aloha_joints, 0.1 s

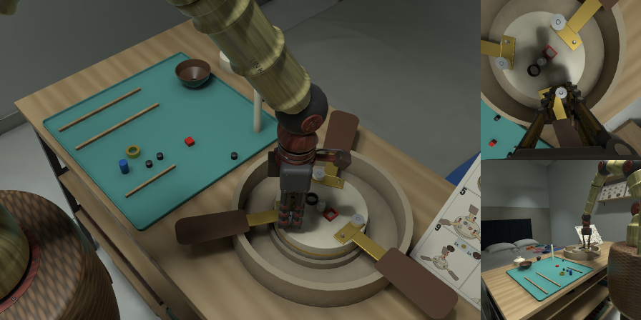R joints 17 18 39 92 0 31 -158, 541 -156 97, 0 0 -100, -64 -77 0, 23. Torso joints 254. Base. Camera 135 -542 868, 40 54 -74, 79 -61 -1
[0.298, 0.308, 0.675, 1.606, 0.002, 0.547, -2.752, 0.18, 0.254, 0.000, 0.000, 0.000]

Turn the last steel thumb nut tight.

[0.298, 0.308, 0.675, 1.606, 0.002, 0.549, -2.230, 0.00, 0.254, 0.000, 0.000, 0.000]
